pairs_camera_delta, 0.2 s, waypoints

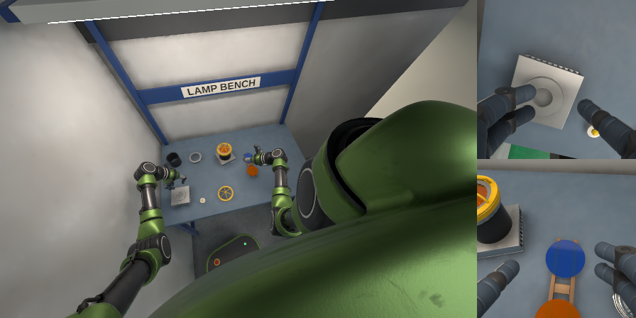R 79 -27 1022, -31 -20 93, 90 -37 22, 74, tips 0 -46 145, 12 46 146, -12 46 146. L -352 145 920, 0 50 87, 91 -36 21, 41, tips 0 30 146, 12 -28 146, -12 -28 146. Base. Camera 987, 0 -52 -85

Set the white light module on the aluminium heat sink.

R: position x=+1 y=+1 z=-2 rotation rx=+0.1 ry=+0.0 rz=+0.0 grip=+1 thumb thumb_x=+0 thumb_y=+0 thumb_z=+0 index index_x=+0 index_y=+0 index_z=+0 middle middle_x=+0 middle_y=+0 middle_z=+0 | L: position x=+1 y=+1 z=-2 rotation rx=+0.1 ry=+0.0 rz=+0.0 grip=-1 thumb thumb_x=+0 thumb_y=+0 thumb_z=+0 index index_x=+0 index_y=+0 index_z=+1 middle middle_x=+0 middle_y=+0 middle_z=+1 | base forward=+37 left=-11 turn_left=-2.0
